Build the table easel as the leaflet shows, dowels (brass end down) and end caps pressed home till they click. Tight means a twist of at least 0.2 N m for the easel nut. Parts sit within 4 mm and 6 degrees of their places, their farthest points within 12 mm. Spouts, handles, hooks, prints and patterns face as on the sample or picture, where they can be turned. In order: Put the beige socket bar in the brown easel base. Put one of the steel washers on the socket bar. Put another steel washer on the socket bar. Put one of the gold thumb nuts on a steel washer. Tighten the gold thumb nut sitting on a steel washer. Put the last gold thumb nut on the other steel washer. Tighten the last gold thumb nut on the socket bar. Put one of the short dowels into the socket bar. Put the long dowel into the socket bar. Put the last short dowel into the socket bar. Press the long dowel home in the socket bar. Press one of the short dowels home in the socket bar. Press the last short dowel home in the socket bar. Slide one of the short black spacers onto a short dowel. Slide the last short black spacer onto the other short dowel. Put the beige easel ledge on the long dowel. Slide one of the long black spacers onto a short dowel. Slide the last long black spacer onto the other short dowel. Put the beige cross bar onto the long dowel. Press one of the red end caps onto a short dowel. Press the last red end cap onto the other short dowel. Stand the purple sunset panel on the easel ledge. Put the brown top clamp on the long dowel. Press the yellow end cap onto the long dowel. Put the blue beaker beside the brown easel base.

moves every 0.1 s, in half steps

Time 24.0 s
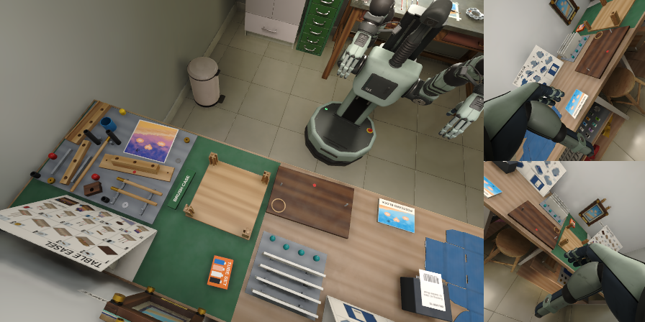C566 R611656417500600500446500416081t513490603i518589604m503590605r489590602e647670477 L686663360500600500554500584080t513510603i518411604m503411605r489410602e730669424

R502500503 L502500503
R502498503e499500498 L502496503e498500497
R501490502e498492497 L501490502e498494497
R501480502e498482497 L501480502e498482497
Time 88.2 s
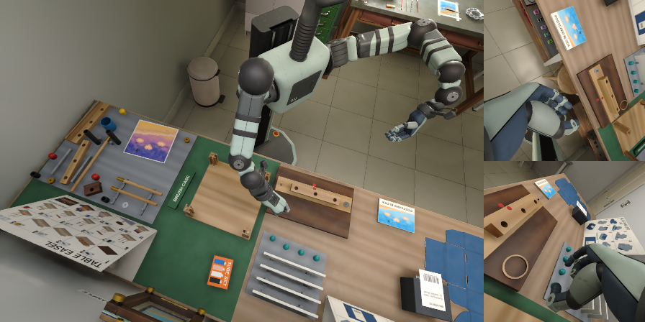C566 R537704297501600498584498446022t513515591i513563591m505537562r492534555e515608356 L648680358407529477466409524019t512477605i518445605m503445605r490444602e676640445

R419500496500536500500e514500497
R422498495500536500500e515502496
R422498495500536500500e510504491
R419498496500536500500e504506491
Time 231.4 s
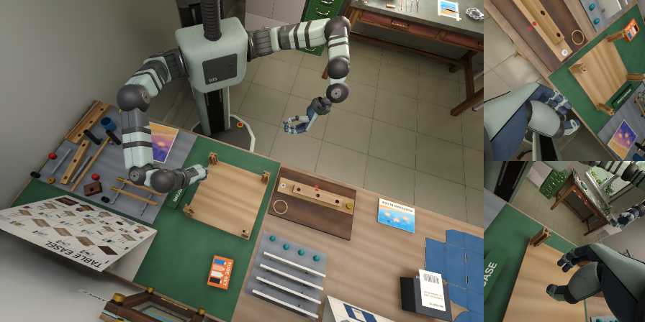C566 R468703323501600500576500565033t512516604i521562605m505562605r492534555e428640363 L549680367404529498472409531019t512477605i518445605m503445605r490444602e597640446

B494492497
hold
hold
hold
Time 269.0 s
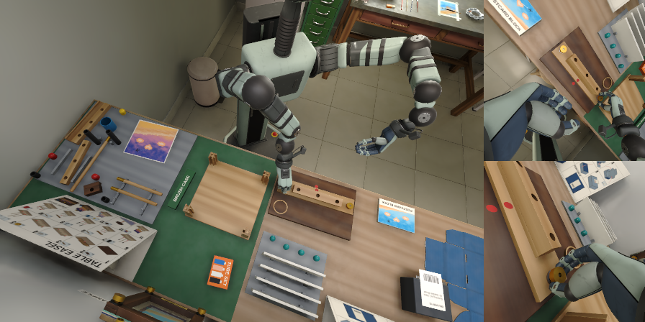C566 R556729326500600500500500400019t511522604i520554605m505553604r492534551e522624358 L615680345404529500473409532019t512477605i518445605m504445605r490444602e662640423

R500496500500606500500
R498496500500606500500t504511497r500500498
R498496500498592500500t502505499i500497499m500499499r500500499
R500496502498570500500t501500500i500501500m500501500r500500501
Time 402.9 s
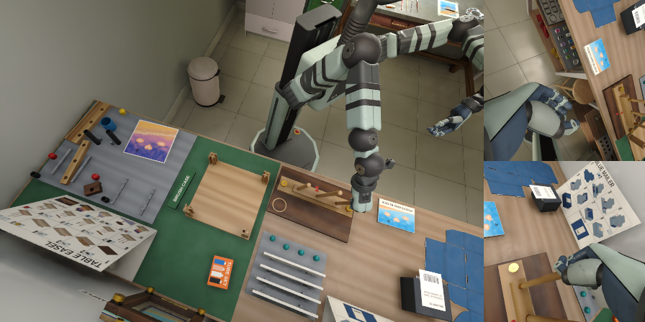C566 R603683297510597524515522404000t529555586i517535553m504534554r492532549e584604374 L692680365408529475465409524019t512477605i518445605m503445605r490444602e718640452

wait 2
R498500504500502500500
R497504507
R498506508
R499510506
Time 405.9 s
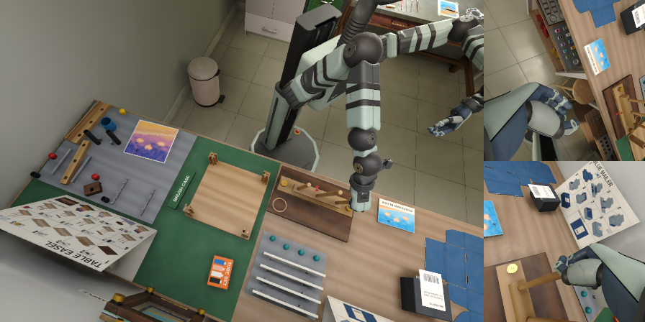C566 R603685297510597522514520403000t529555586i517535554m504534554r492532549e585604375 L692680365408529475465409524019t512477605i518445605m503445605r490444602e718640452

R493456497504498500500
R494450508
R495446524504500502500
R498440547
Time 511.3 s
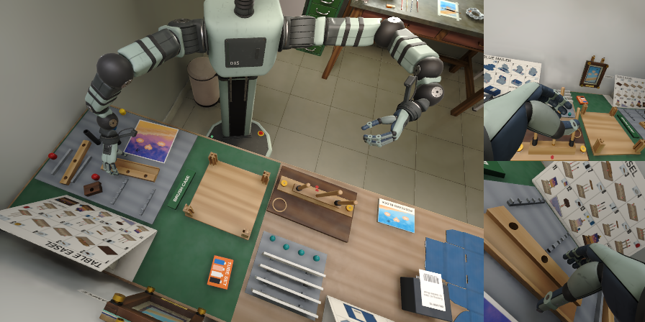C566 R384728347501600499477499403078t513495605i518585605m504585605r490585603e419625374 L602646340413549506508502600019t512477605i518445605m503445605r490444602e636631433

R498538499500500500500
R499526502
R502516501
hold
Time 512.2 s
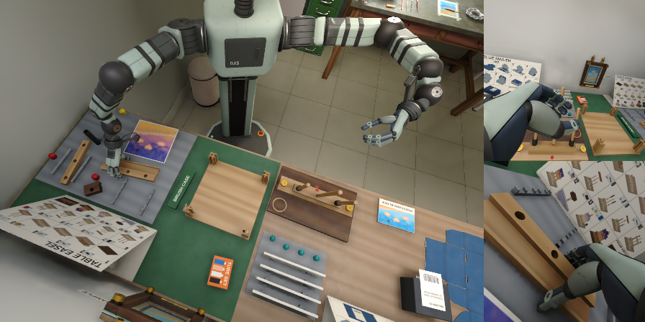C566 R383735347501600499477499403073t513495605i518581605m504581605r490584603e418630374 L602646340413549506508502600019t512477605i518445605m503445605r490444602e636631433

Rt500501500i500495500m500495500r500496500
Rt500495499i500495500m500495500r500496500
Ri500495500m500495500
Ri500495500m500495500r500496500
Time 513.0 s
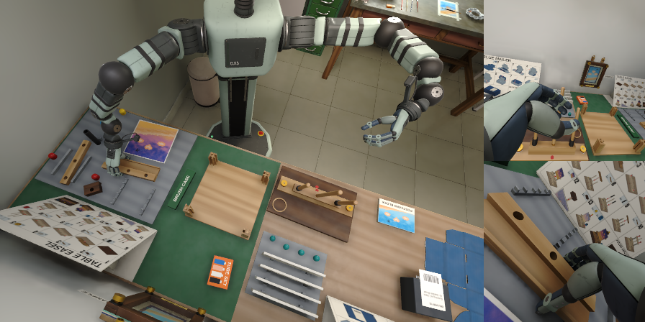C566 R383735347501600499477499403066t513492604i518571605m504571605r490575603e418630374 L602646340413549506508502600019t512477605i518445605m503445605r490444602e636631433

Ri500499500m500495500r500496500
R499498502t500510502i500497500m500499500r500495500
Rt500525503i500490499m500496499r500492500
Rt501539501i500482497m500492498
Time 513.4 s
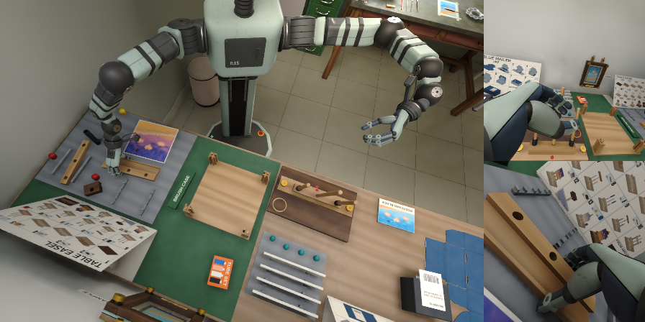C566 R383735347501600499477499403061t513495605i518569605m504569605r490569603e418630374 L602646340413549506508502600019t512477605i518445605m503445605r490444602e636631433

Rt501539500i499479496m500489498r500495499
R499498502t501537498i499478495m500487497r500494499
R499494502i499477495
R499486502t500536498
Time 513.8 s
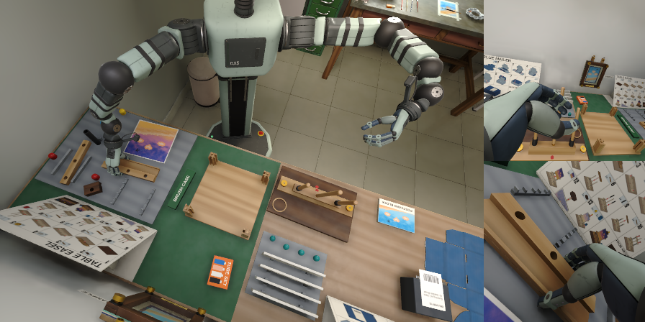C566 R383735347501600499477499403059t514498605i517569605m503569605r489569602e417630374 L602646340413549506508502600019t512477605i518445605m503445605r490444602e636631433

R502476501
R502468501
R501460503e515474497
R499462502
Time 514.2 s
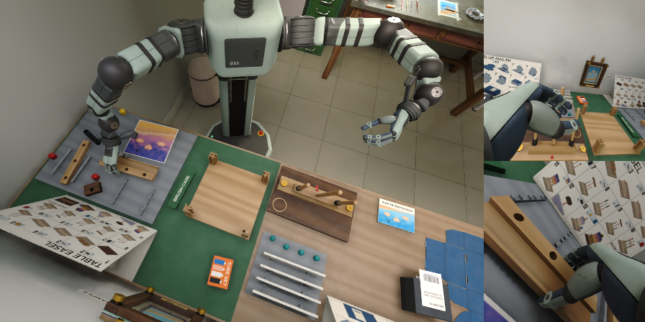C566 R383730347501600499477499403058t514498605i517569605m503569605r489568602e419625374 L602646340413549506508502600019t512477605i518445605m503445605r490444602e636631433

R499472502t498536498
R499484502
hold
hold
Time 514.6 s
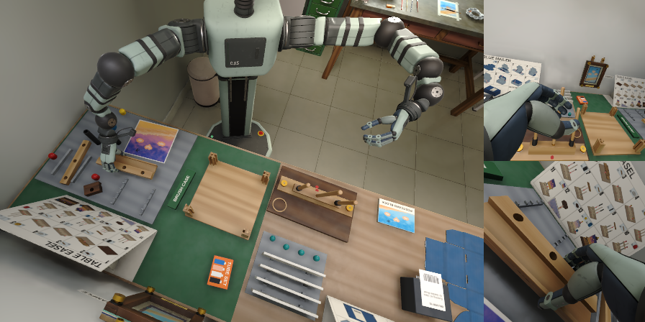C566 R383725347501600499477499403058t513498605i517568605m503569605r489568602e421622374 L602646340413549506508502600019t512477605i518445605m503445605r490444602e636631433

hold
hold
R499488506
R500476509
R500456513
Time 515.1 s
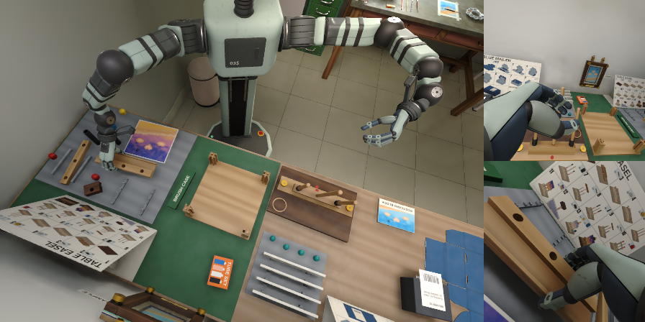C566 R383722348501600499477499403058t513498605i517568605m503569605r489568602e421621375 L602646340413549506508502600019t512477605i518445605m503445605r490444602e636631433

R500440518
R499438529
R498444538
R497454541
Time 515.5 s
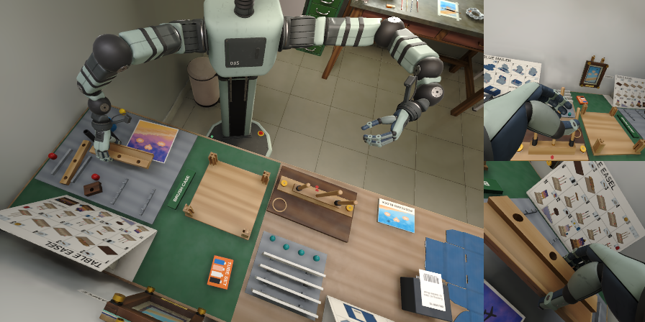C566 R383710354501600499477499403058t513498605i517568605m503569605r489568602e423611378 L602646340413549506508502600019t512477605i518445605m503445605r490444602e636631433

R497464541
R497476532t498535498
R496484521
R497490510
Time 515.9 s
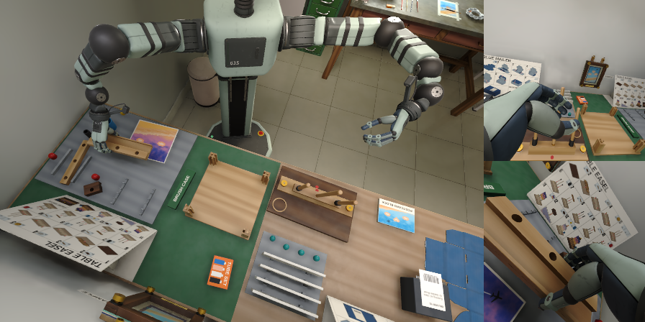C566 R382705360501600499477499403058t511497605i517568605m503568605r489568602e422607380 L602646340413549506508502600019t512477605i518445605m503445605r490444602e636631433

hold
hold
hold
B502503503
B507511510
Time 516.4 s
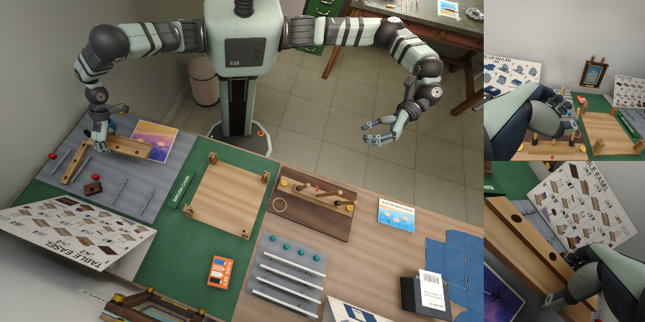C566 R382705360501600499477499403058t511497605i517568605m503568605r489568602e422607380 L602646340413549506508502600019t512477605i518445605m503445605r490444602e637631433

Rt501536499i500479496 B515523521
R510496498500500500500 B522535532
B527545540
B531551546
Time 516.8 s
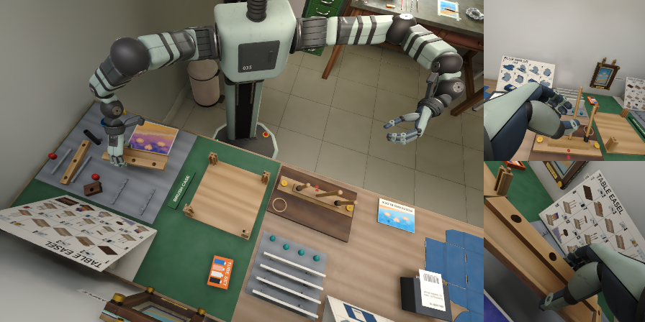C566 R405706342502600499485499401059t511497605i517568605m503568605r489568602e444607366 L625646341413550498499502600019t512477605i518445605m503445605r490444602e652631436

B532553547
B531551546
B528546542
Rt502536499 B524539536
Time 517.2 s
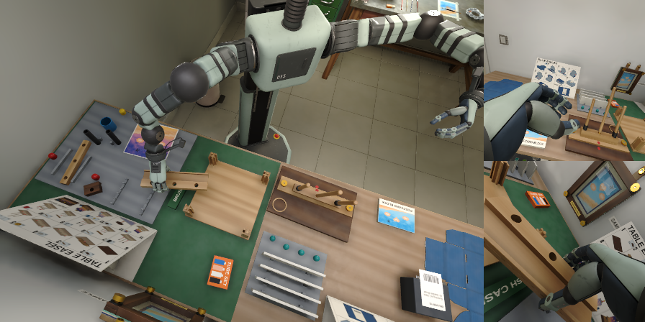C566 R445705318501600499499499400059t511497605i517568605m503568605r489568602e479607348 L664647347414549487486502599019t512477605i518445605m503445605r490444602e676631446

B518528526
B510516515
hold
hold
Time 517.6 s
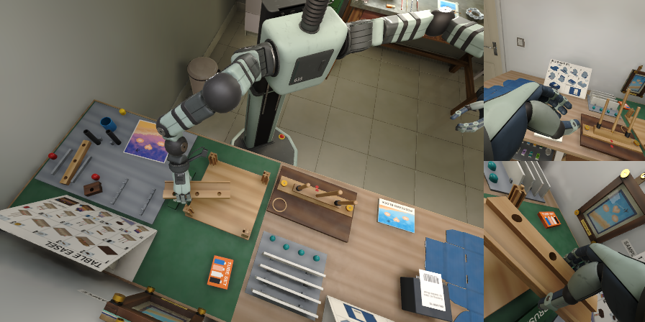C566 R462705311501600499504499400059t512497605i517568605m503568605r489568602e493607342 L679647351415549482480502598019t512477605i518445605m503445605r490444602e686631451

hold
hold
hold
hold
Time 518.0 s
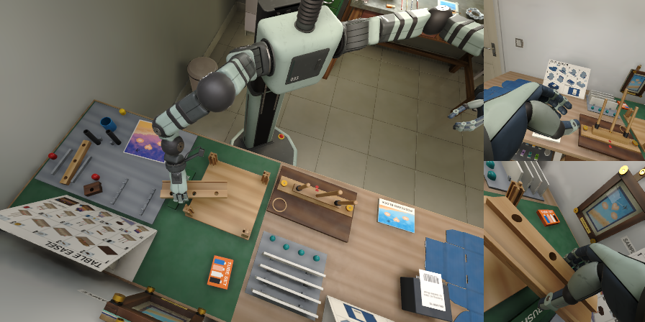C566 R460705311502600499504499400059t512497605i517568605m503568605r489568602e493607342 L677646351415549482481502598019t512477605i518445605m503445605r490444602e685631450

hold
hold
hold
hold
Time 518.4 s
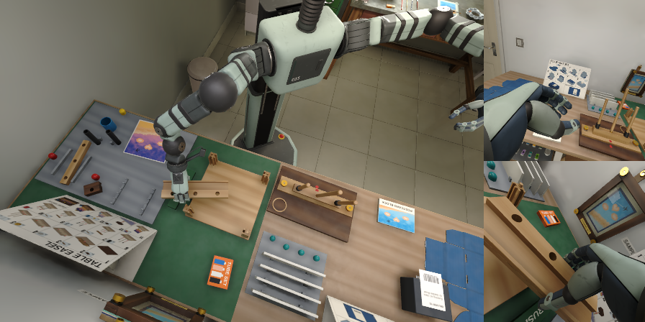C566 R461705311502600499504499400059t512497605i517568605m503568605r489568602e493607342 L677646351415549482481502598019t512477605i518445605m503445605r490444602e685631450

hold
Re489486512
Re471472528
Re460466537
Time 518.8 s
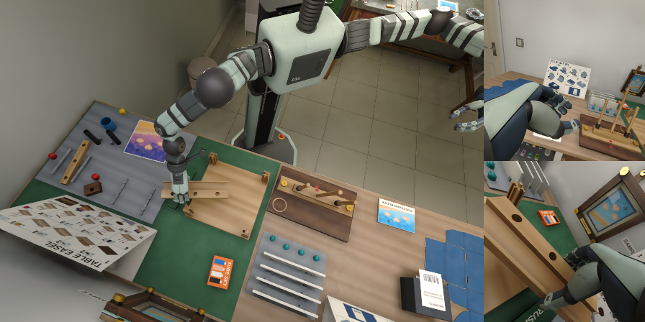C566 R461705311502600499504499400059t512497605i517568605m503568605r489568602e490604345 L677647351415549482481502598019t512477605i518445605m503445605r490444602e685631450

Re459470538
R500498503e460474539
R501498501e464480538 L497502500
R507488501e492482520 L493508493501502501500
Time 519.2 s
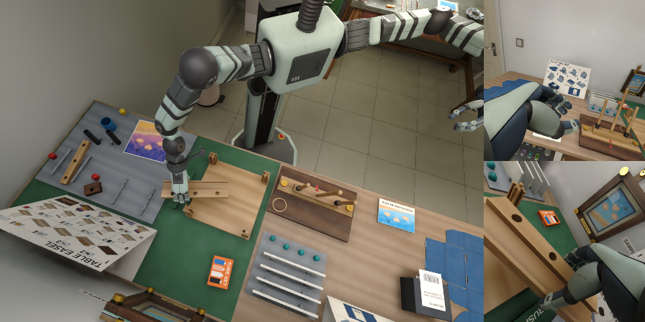C566 R460705311502600499504499400059t512497605i517568605m503568605r489568602e481599353 L677647351415549482481502598019t512477605i518445605m503445605r490444602e685631450

R514474500t501535499m500488497 L484518488506502503500
R525452499503502500500 L471536473510504507500
R535432497504504498500 L458552460513506507500
R544418497503506497500 L450562453514508508500
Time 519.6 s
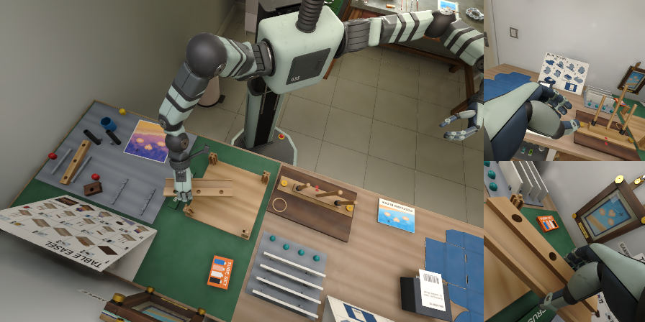C566 R465696311502600501502501400059t512497605i517568605m503568605r489568602e489591356 L671654346413547488484495599019t512477605i518445605m503445605r490444602e686631445

R547414497501504499500 L449564452516508509500
R545412499501504499500 L448566451516508509500
R545410499504504498500 L446566449516508509500
R547412497504506498500 L448562451516508509500
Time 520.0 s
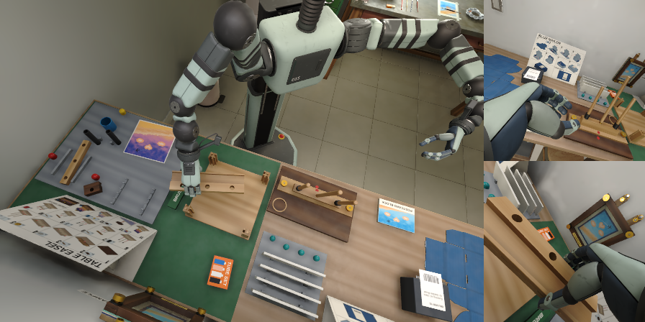C566 R475678310503600502499502400059t512497605i517568605m503568605r489568602e505580365 L660668335409541499491482598019t512477605i518445605m504445605r490444602e685632431

R547412497503506497500e583474540 L452556455514506508500
R547410497503504497500e585484536 L465544467510504507500
R545410496503504500500e567484546 L477528481507504504500
R547412497503504500500 L487512493
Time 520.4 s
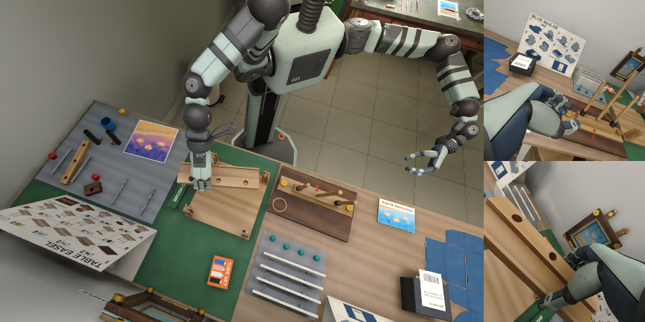C566 R484662309504600504495505400059t512497605i517568605m503568605r489568602e521575375 L653677328407536506496474596019t512477605i518445605m503445605r490444602e683636419

R547414500503504497500 L494500500
R554428498503506497500
R563444494504506498500
R578468491506508497500
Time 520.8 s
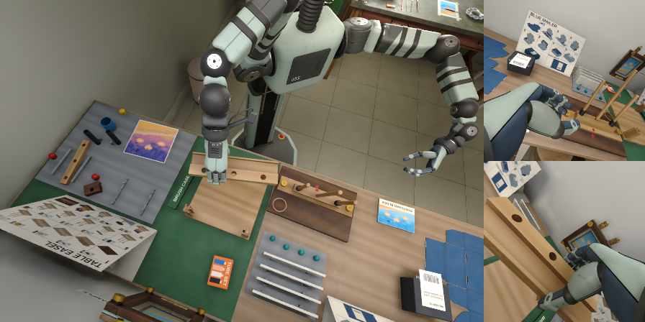C566 R498644308504600507491507401059t512497605i517568605m503568605r489568602e531573385 L652678327407536507496473596019t512477605i518445605m503445605r490444602e682636419

R586486490506508497500
R593496491506510497500e546510518
R595498493506510497500e526504525
R593498494506510497500e505496524
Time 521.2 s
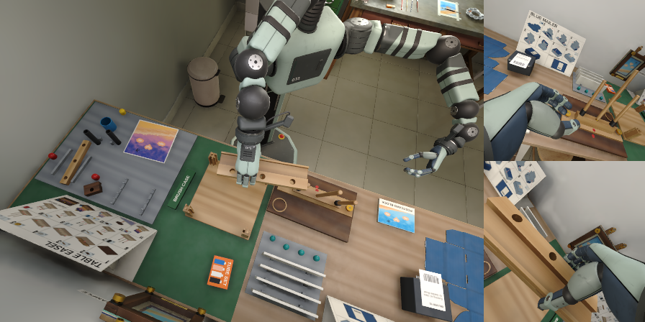C566 R518643306506599511484512402059t513497605i517568605m503568605r489568602e540574390 L652678327407536507497473596019t512477605i518445605m503445605r490444602e682636419

R592498493506508497500e501498517
R592500493504508496500e503500506
R593506491506510497500e503502497
R594516490506510497500e497500486
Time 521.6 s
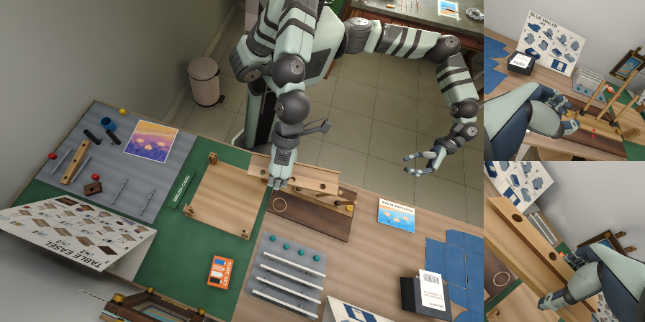C566 R535643305509599514479516404059t513497605i517568605m503568605r489568602e540574392 L652678327407536507496473596019t512477605i518445605m503445605r490444602e683636419

R593524491506510497500e494502475
R589528493506508497500t500534499e493504466
R585530495506508497500e496510458
R578528493503508497500e501514455
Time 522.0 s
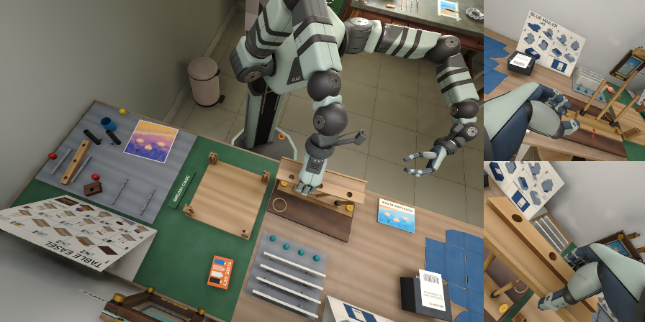C566 R556648303511598518472520406059t512497605i517568605m503568605r489568602e539575386 L652678327407536507496473596019t512477605i518445605m504445605r490444602e683636419

R571526495503508497500e509516456
R561522497503506497500e516520463
R549518497504504498500e517520467
R534512499e512516473
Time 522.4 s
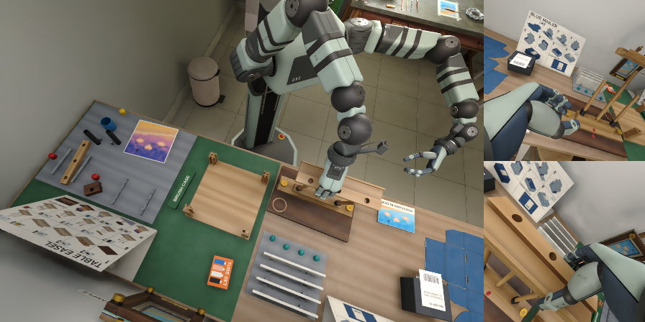C566 R572654302514597520467523409059t512497605i517568605m503568605r489568602e541579379 L652678327407536507496473596019t512477605i518445605m503445605r490444602e683636419

R520506499501502499500e506512479
R507502501e504508487
Re503504491
hold
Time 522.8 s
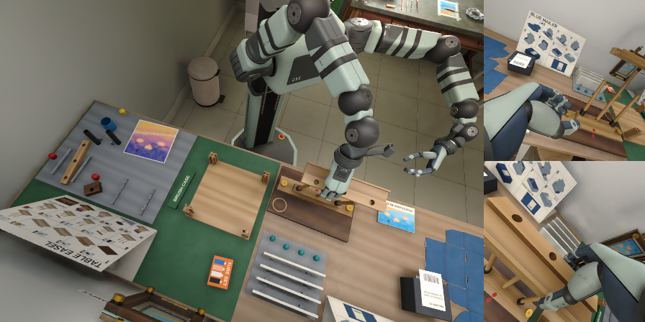C566 R575656301514597521466524409059t512497605i517568605m503568605r489568602e542580377 L652678327407536507496473596019t512477605i518445605m503445605r490444602e683636419

hold
hold
R499500501499500501500
R500502503
R502506504500500503500
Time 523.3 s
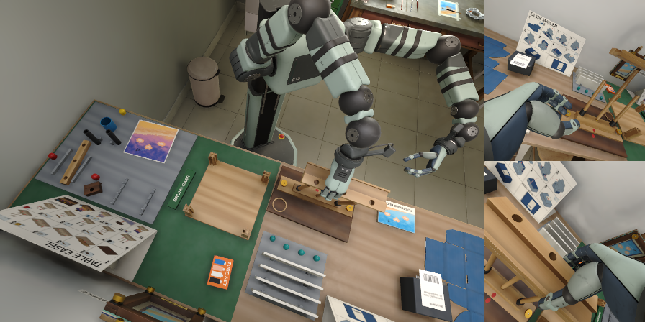C566 R575656301513597520466524409059t512497605i517568605m503568605r489568602e543580377 L652678327407536507496473596019t512477605i518445605m503445605r490444602e683636419

R502506504502500504500e507508490
R500508503e502508486
R497508503e498506487
R496508504e500504492
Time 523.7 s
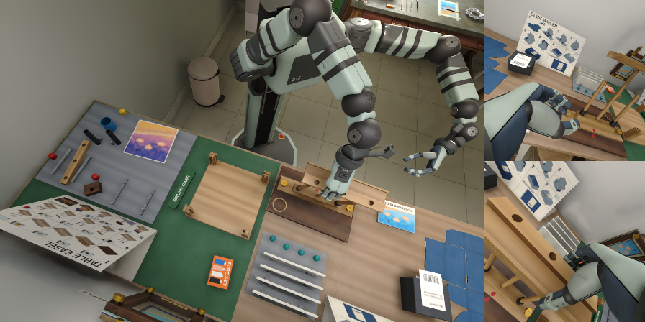C566 R576658302511597521466524409059t512497605i517568605m503568605r489568602e543581376 L652678327407536507496473596019t512477605i518445605m503445605r490444602e683636419

R497508506e504504493
R497508506e504506493
R499508504e504506493
R499506501t499533499
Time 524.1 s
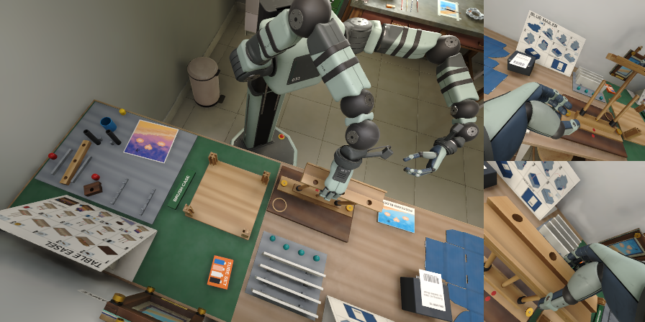C566 R576660302511597521466524409059t512497605i517568605m503568605r489568602e543581375 L652678327407536507496473596019t512477605i518445605m503445605r490444602e683636419

R497506503
hold
hold
hold
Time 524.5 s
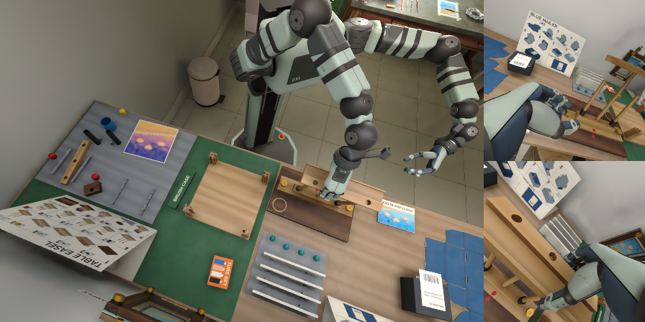C566 R576661303511597521466524409059t512497605i517568605m503568605r489568602e543581375 L652678327407536507496473596019t512477605i518445605m503445605r490444602e683636419

R499502504
R499510504
R499520507e502508486
R500528508500498500500e497508480
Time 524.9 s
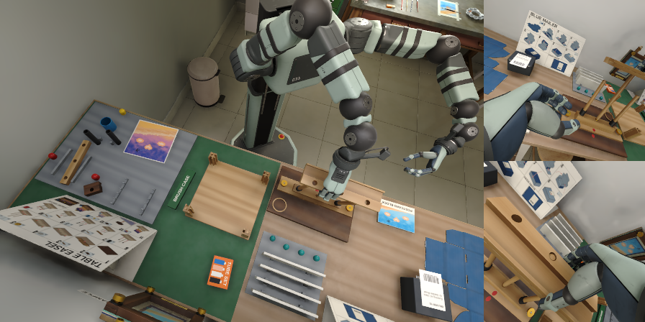C566 R577663303511597521466524409059t512497605i517568605m503568605r489568602e543581374 L652678327407536507496473596019t512477605i518445605m503445605r490444602e683636419

R502532510e501510482
R502532510e505512486
R500532511e510512487
R502530510e509510487
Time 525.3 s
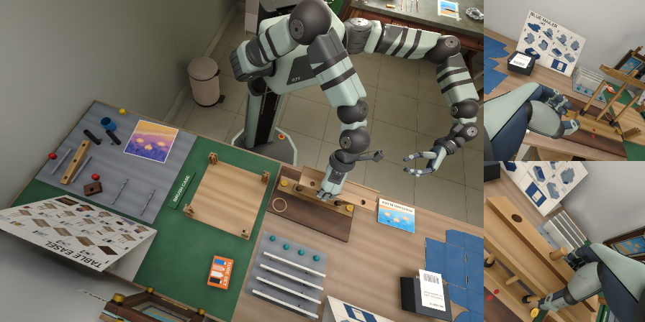C566 R577671305511597521466524409059t512497605i517568605m503568605r489568602e544583372 L652678327407536507496473596019t512477605i518445605m504445605r490444602e683636419

R500522508e510510490
R499514507e507508493
R497506503e505506494
Re503504494
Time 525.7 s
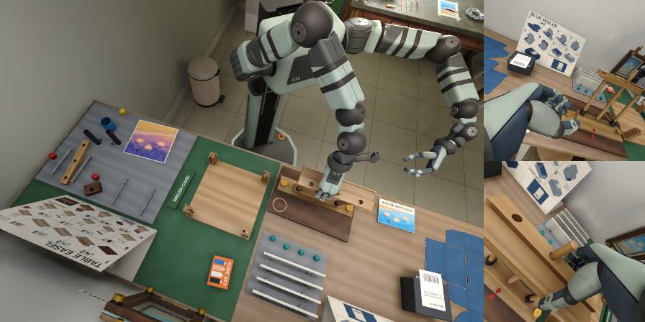C566 R578674306511597521466524409059t512497605i517568605m503568605r489568602e545584371 L652678327407536507496473596019t512477605i518445605m503445605r490444602e683636419

hold
hold
R499500501
R500502503
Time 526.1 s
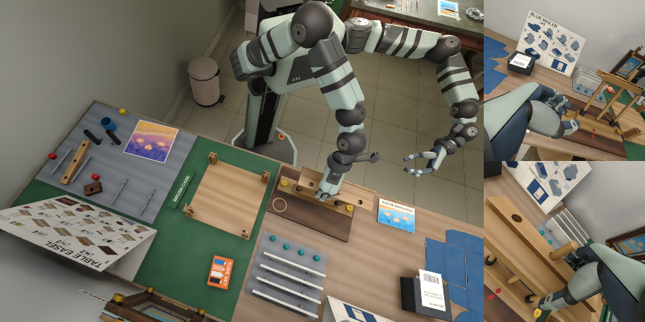C566 R578675306511597521466524409059t512497605i517568605m503568605r489568602e545584371 L652678327407536507496473596019t512477605i518445605m503445605r490444602e683636419

R500504503499500501500
R499504504499502501500e503508491
R500504503t501533500m501489498r500495500e498508487
R500506503e495506485
